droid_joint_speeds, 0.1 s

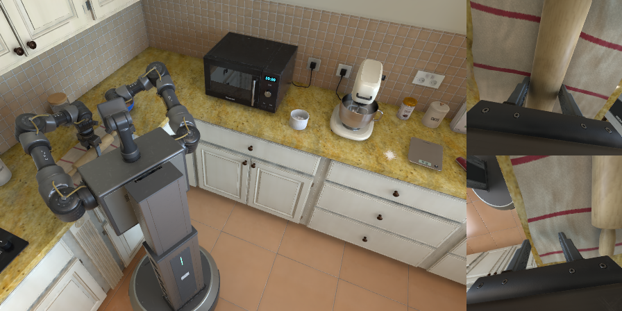R joints 111 19 -112 109 -70 14 -116, 490 -142 260, -1 0 -100, 91 41 -1, 56. L joints 107 0 -112 85 -71 15 -71, 548 30 246, 6 3 -100, -91 -41 -7, 55. Torso joints 710. Base. Camera -767 249 1398, 50 -48 -72, -67 -74 2

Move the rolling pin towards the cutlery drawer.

[0.00, 0.01, 0.00, 0.01, 0.00, 0.00, 0.00, 0.49, -0.02, -0.02, -0.02, -0.04, 0.01, -0.01, -0.02, 0.32, 0.000, 0.000, 0.000, 0.00]
